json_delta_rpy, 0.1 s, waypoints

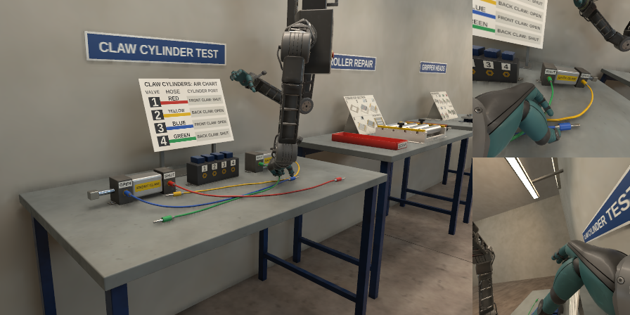R 300 118 395, -34 85 -41, 60 53 60, 96, tips 15 -12 123, 21 106 124, 4 106 125, -13 107 122. L 55 395 38, -35 -62 -70, -87 50 0, 16, tips 15 -25 124, 15 -68 125, 7 -44 74, -10 -40 66. Base. Camera -112 1824 413, 25 -94 -21, -97 -26 1

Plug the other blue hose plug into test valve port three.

{"right": {"position": {"x": 0.0, "y": -0.3, "z": -0.5}, "thumb": {"thumb_x": -0.1, "thumb_y": 0.1, "thumb_z": 0.0}, "index": {"index_x": 0.0, "index_y": -0.1, "index_z": 0.0}, "middle": {"middle_x": 0.0, "middle_y": -0.1, "middle_z": 0.0}, "ring": {"ring_x": 0.0, "ring_y": -0.1, "ring_z": 0.0}}, "left": {"position": {"x": -5.7, "y": -9.8, "z": -6.0}, "rotation": {"roll": -0.1, "pitch": 0.2, "yaw": -2.2}, "grip": 0.18, "thumb": {"thumb_x": 0.1, "thumb_y": 0.5, "thumb_z": 0.1}, "index": {"index_x": 0.2, "index_y": 0.0, "index_z": -0.3}, "middle": {"middle_x": -0.1, "middle_y": -0.4, "middle_z": -0.8}, "ring": {"ring_x": 0.0, "ring_y": -0.2, "ring_z": 0.4}}, "base": {"forward": 0.0, "left": 0.0, "turn_left": -0.1}}
